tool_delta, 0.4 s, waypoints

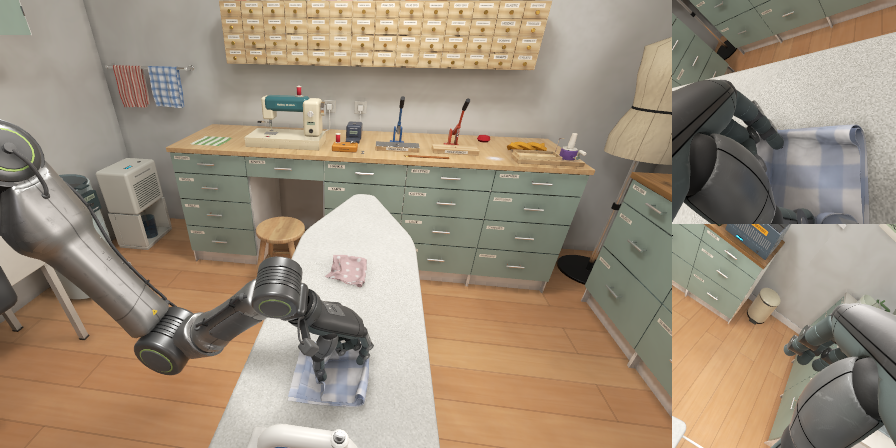R 51 -98 208, 0 100 0, 99 0 -14, 114, tips 18 -13 147, 25 124 148, 5 125 149, -15 125 145, -33 123 122. L 14 571 455, -4 100 -2, -89 -4 -45, 42, tips 18 -18 148, 17 -102 147, 7 -52 88, -12 -48 79, -26 -47 71. Camera 1469, 0 48 88, 100 -1 0

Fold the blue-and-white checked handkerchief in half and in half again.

R501501500500500500500 L498513503501500500530t500519500i502474498m500500500r500500500l500500500
